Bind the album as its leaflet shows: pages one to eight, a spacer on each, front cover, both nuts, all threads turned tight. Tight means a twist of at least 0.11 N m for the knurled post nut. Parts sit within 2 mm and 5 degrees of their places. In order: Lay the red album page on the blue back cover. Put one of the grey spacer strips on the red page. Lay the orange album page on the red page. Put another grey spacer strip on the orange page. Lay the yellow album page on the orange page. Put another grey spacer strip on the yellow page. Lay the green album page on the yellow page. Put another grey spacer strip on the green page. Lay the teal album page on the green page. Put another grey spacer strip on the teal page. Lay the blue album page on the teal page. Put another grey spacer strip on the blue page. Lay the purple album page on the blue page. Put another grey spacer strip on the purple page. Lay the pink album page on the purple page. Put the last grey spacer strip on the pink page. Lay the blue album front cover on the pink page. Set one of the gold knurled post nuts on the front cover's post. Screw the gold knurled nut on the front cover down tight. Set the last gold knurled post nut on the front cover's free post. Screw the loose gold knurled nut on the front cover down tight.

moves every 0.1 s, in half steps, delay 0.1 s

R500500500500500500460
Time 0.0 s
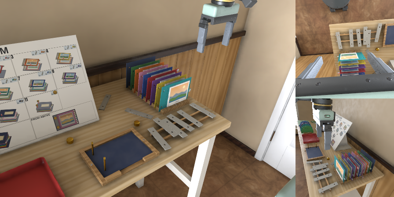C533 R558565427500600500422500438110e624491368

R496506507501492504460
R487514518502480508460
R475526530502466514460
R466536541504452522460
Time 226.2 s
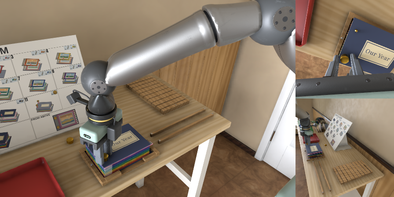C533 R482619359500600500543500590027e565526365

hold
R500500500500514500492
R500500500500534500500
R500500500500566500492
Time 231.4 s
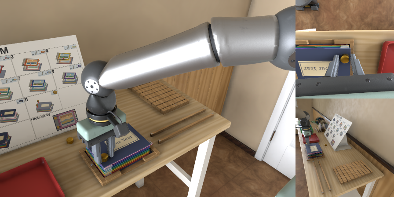C533 R482619359500600500449500414028e564527340

R500500500500398500500
R500500500500398500500
R500500500500398500500
R500500500500398500500
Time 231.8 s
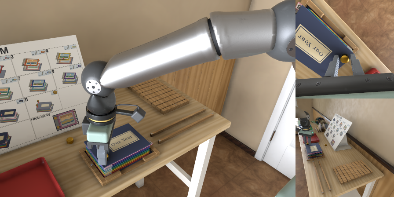C533 R482619359500600500516500401028e565526346

R500500500500398500500
R500500500500398500500e500498521
R500500500500398500500
R499500498500398500500
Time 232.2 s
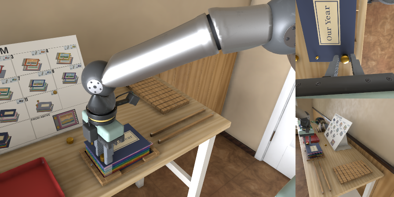C533 R482619359500600500587500450028e565525352

R501500502500398500500
R500500500500398500500
R500500500500398500500
R500500500500398500500
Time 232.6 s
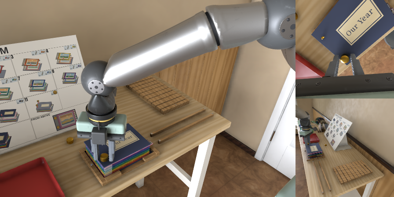C533 R482619359500600500599500517028e565525359

R500500500500398500500
R500500500500402500500e501504518
R500500500500420500500
R500500500500442500500
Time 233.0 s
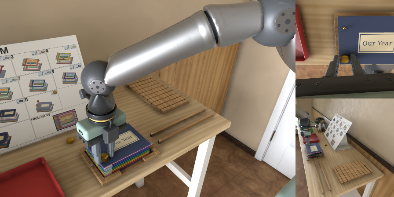C533 R482619359500600500559500580028e565526363

R500500500500468500500
hold
hold
hold
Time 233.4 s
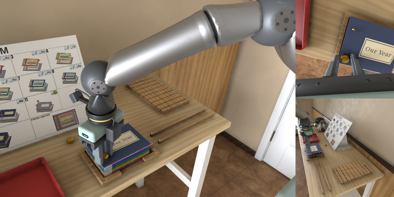C533 R482619359500600500552500585028e565526364

R500502500500516500492
R500502500500534500500
R500500500500564500492
R500500500500590500500
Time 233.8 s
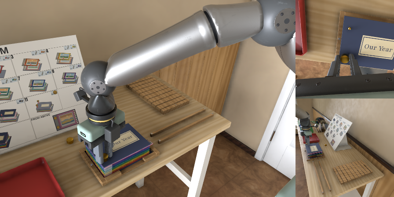C533 R482619359500600500573500568020e565526362

R500500500500600500500
R500500500500602500500
R500500500500602500500
R500500500500602500500e499498467
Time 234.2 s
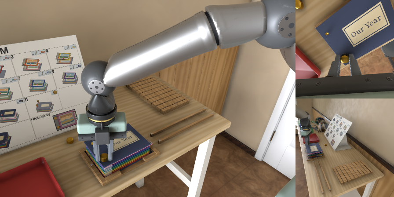C533 R482619359500600500600500497020e565525357

R500500500500602500500
R500500500502602499500
R500500500502602499500
R500500500500602500500
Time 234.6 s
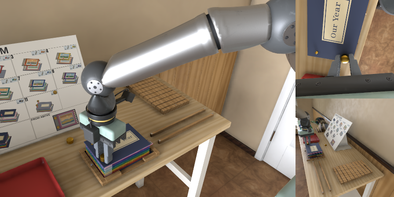C533 R482619359500600500568500427020e565525350

R500500500500602500500
R500500500500602500500
R500500500500604500500e497504468
R500500500500602500500
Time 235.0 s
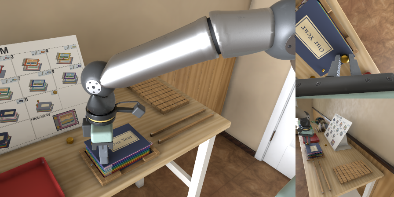C533 R482619359500600500496500400020e564526344

R500500500500602500500
R500500500500602500500
R500502500500602500500
R500502500500602500500
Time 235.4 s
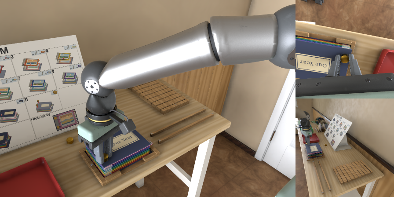C533 R482619359500600500426500433020e564528339

R500502500500602500500e497514470
R500502500500602500500
R500502500500602500500
R500502500500602500500
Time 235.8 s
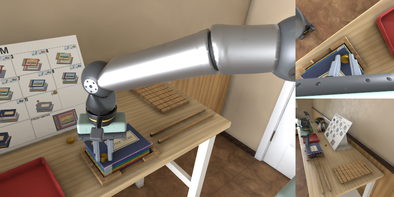C533 R482619359500600500401500515020e563530333

R500502500500604500500
R500502500500602500500
R500502500500602500500e495518470
R500502500500602500500
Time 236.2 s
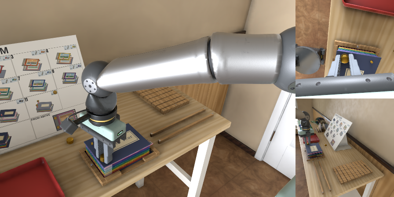C533 R482619359500600500433500574019e562533327

R500502500499602498500
R500502500499600498500
R500502500502582499500
R500502500502558499500
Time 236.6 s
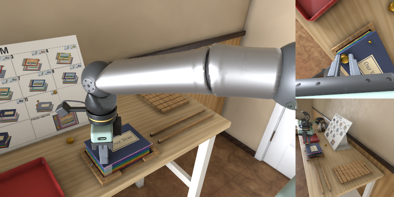C533 R482619359500600500499500600019e561537323

R500502500500530500500
hold
hold
R500500500500484500510
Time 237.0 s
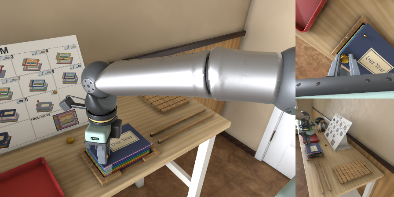C533 R482619359500600500513500599019e561537322

R500500500500466500509
R500498500500436500500e500492508
R500498500500410500500
R500500500500400500500
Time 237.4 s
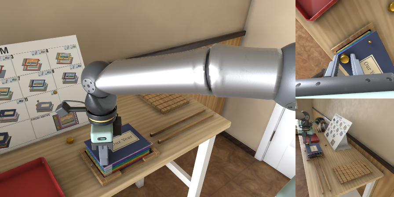C533 R482619359500600500467500594028e562535325

R501500502500398500500
R500500500500396500500
R500500500500396500500
R500500500500398500500e504488520
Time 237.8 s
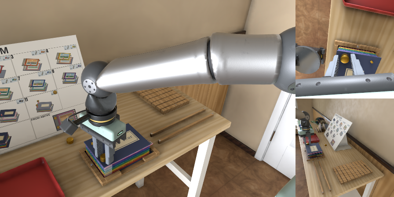C533 R482619359500600500409500542028e563531330

R500500500500398500500
R500498500500398500500
R501498502500398500500
R500500500500398500500
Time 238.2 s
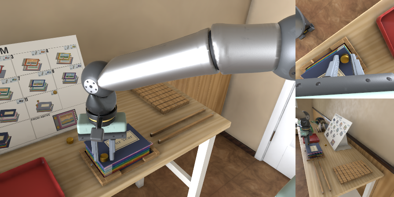C533 R482619359500600500406500466028e563529336

R500500500500398500500
R500500500500396500500e500494523
R500500500500396500500
R500500500500398500500
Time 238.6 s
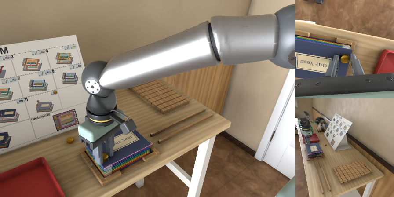C533 R482619359500600500459500409028e564527341

R500500500500398500500
R500500500500398500500
R500500500500398500500
R500500500500398500500e500500521
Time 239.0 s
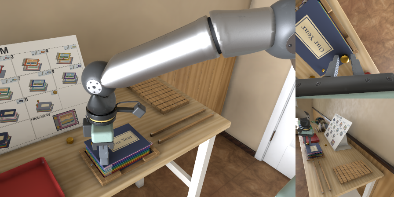C533 R482619359500600500536500407028e565525348

R500500500500398500500
R499500498500398500500
R501500502500396500500
R500500500500396500500
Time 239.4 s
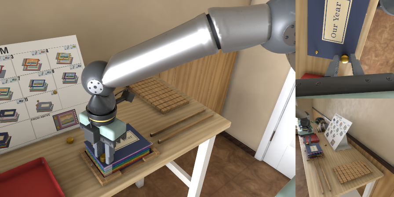C533 R482619359500600500592500460028e565525354

R500500500500398500500
R500500500500398500500
R500500500500398500500
R500500500500398500500e500502521
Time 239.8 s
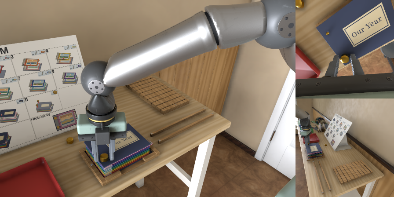C533 R482619359500600500593500537028e565526360

R500500500500400500500
R500500500500420500500
R500502500500442500500
R499502498500468500500
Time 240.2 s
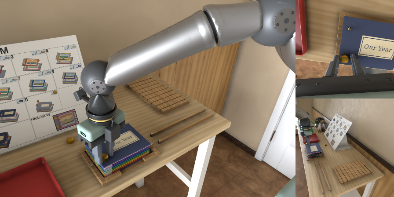C533 R482619359500600500554500584028e565526364

R500500500
hold
hold
R500500500500516500492
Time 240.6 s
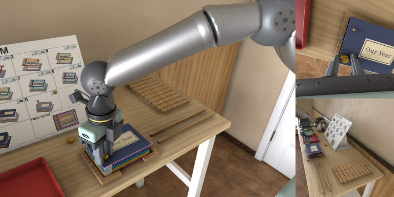C533 R482619359500600500550500586028e565527365

R500500500500536500500
R500500500500564500492
R500500500500590500500
R500500500500604500500
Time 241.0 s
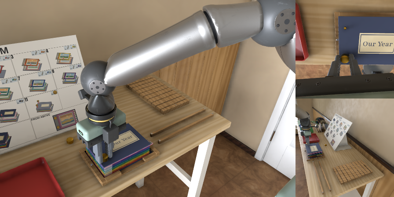C533 R482619359500600500584500554020e565526362

R500500500500606500500e500494465
R500500500500604500500
R500500500502604499500
R500500500502604499500
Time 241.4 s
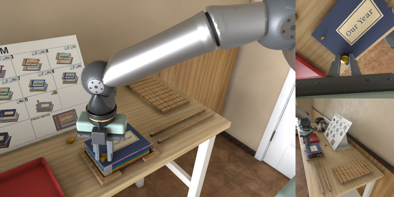C533 R482619359500600500597500476019e565525355

R499500498500604500500
R500500500500604500500
R500500500500604500500
R500500500500604500500
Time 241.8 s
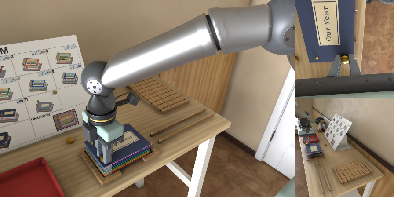C533 R482619359500600500550500414019e565525349

R500500500500604500500e499506467
R500500500500604500500
R500502500500604500500
R500502500500604500500
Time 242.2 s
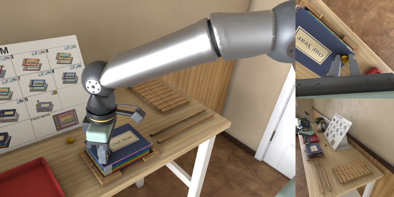C533 R482619359500600500473500404019e564527343

R500502500500604500500
R500502500500606500500
R500502500500606500500
R500502500500604500500e495514468
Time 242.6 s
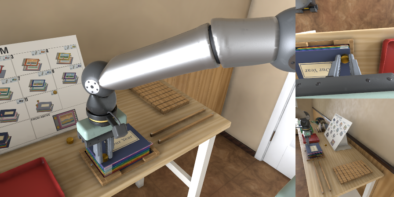C533 R482619359500600500412500453019e564528337

R500502500500604500500
R500502500500604500500
R500502500499604498500
R500502500499604498500
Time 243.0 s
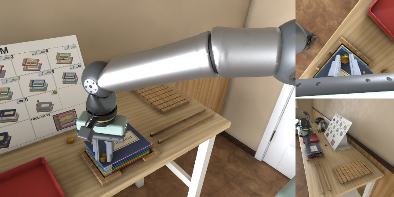C533 R482619359500600500405500531019e563531331

R500502500500604500500
R500502500500604500500e495518470
R500502500500604500500
R500502500502604499500
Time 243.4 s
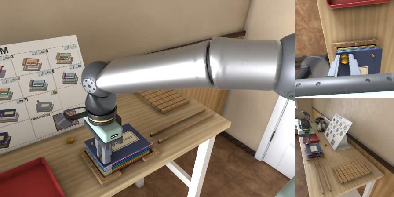C533 R482619359500600500456500590019e562535325

R502502499501602498500
R502502499500584500500
R500502500500560500500
R500502500500532500500
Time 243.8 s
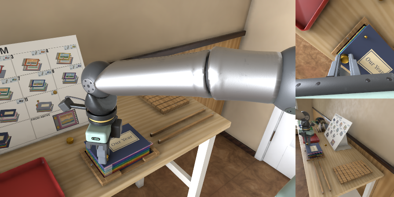C533 R482619359500600500518500598019e561538322

hold
hold
R502500499500484500510
R502500499500464500509e501498502
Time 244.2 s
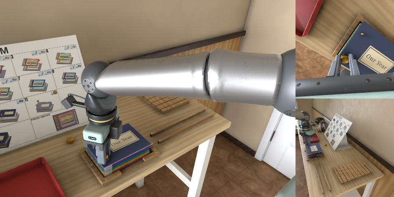C533 R482620359500600500518500598027e561538322

R500498500500434500500
R498498501500408500500
R499498502500396500500
R500500500500394500500
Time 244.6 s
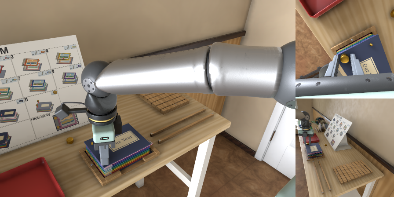C533 R482619359500600500456500590028e562535326

R500500500500394500500
R502500499500394500500e504486520
R500500500500394500500
R500500500500394500500
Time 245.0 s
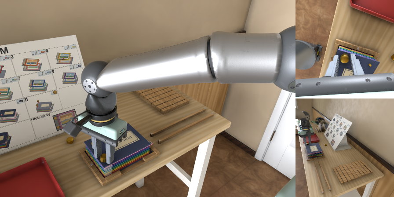C533 R482619359500600500404500529028e563531331

R500500500500396500500
R500500500500396500500
R500500500500394500500
R500498500500394500500e502490522
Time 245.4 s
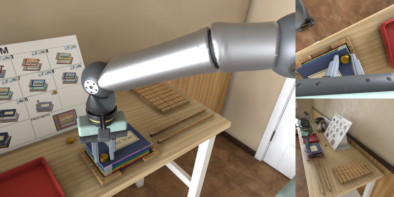C533 R482619359500600500413500451028e564528337

R500500500500394500500
R500502500500394500500
R500500500500396500500
R499498498500396500500
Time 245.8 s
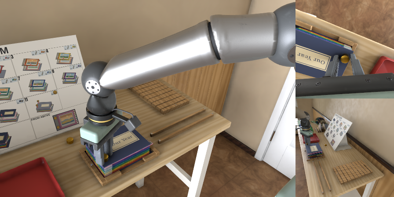C533 R482619359500600500476500403028e564526343

R500500500500394500500e500496523
R501500502500394500500
R500500500500394500500
R500500500500394500500
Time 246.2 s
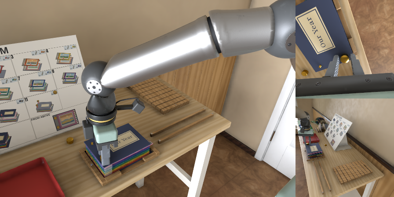C533 R482619359500600500554500416028e565525349

R500500500500394500500
R500500500500396500500
R500500500500396500500
R500500500500394500500e502502520
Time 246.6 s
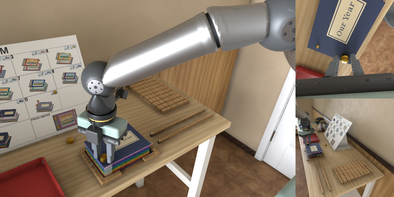C533 R482619359500600500598500482028e565525356

R500500500500394500500
R500500500500394500500
R501500502500394500500
R500500500500398500500
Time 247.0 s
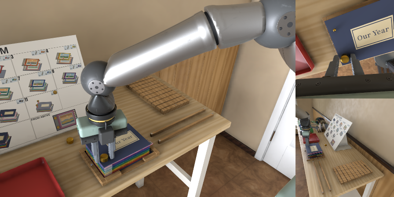C533 R482619359500600500574500567028e565526361

R500500500500418500500
R500500500500442500500
R500500500500468500500
R500502500
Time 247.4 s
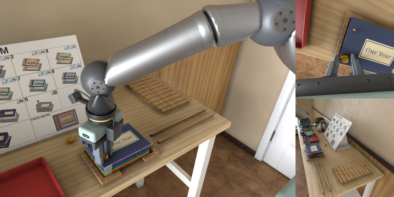C533 R482619359500600500545500589028e565527365

hold
hold
R500500500500516500492
R500500500500534500500
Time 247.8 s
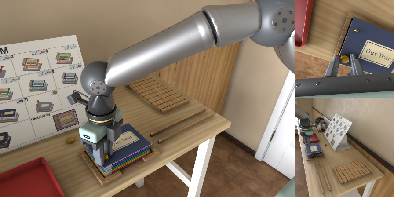C533 R482619359500600500549500587021e565527365

R500500500500564500492
R500500500500592500500
R500500500500602500500e501492466
R500500500500604500500
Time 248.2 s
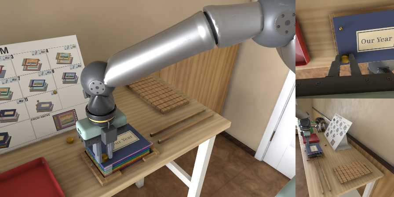C533 R482620359500600500591500542020e565526360

R500500500500604500500
R500500500500604500500
R500500500502604499500
R500500500502604499500
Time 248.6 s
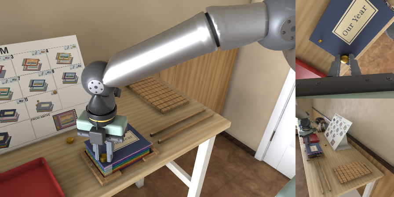C533 R482620359500600500593500464020e565525354

R500500500500604500500
R500500500500604500500
R500500500500604500500e498504465
R500500500500604500500
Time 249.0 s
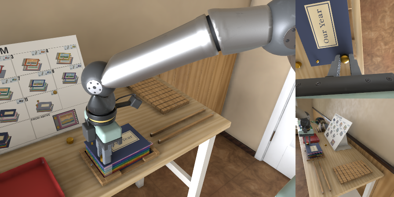C533 R482620359500600500539500408020e564526347

R500500500500606500500
R500500500500604500500
R500500500500604500500
R500500500500604500500
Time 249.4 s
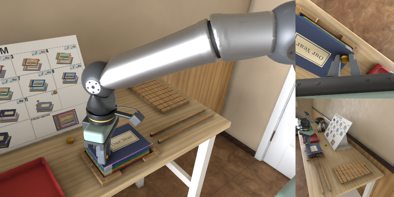C533 R482620359500600500460500408020e564527342

R500500500500604500500
R500500500500604500500
R500500500500604500500e495514468
R500500500500604500500
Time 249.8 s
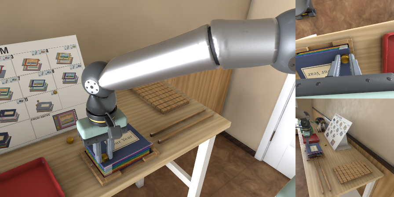C533 R482620359500600500406500465020e563529335

R500500500500604500500
R500500500500604500500
R500500500500604500500
R500500500500604500500
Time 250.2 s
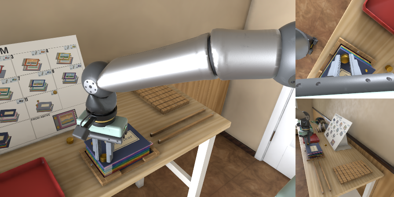C533 R482620359500600500414500552020e563532330

R500500500499604498500e496520472
R500500500499604498500
R500500500500604500500
R500500500500602500500
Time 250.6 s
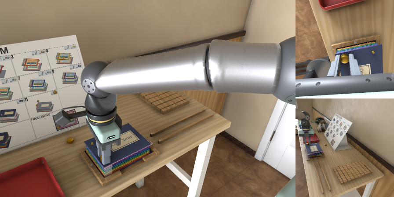C533 R482620359500600500477500597020e562536325

R500500500500584500500
R500500500500560500500
R502500499500530500500
R502500499500510500500
